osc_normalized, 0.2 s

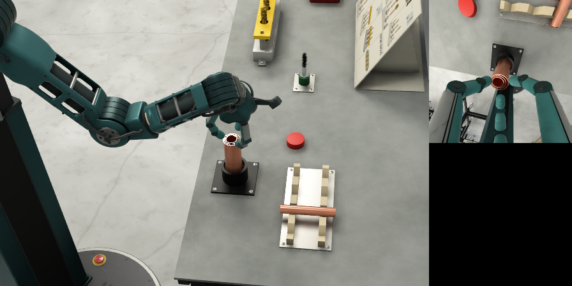R 456 277 166, -17 8 -98, 0 -100 -8, 37, tips 0 -27 152, 24 14 152, -23 13 153. Base. Camera 1096 -691 1308, -41 57 -71, 86 51 -8

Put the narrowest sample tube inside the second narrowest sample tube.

[0.082, -0.050, -0.010, -0.009, -0.147, 0.116, 0.50, 0.000, 0.000, 0.000, 0.000, 0.000, 0.000, 0.000, 0.000, 0.000, 0.000, 0.000, 0.000]
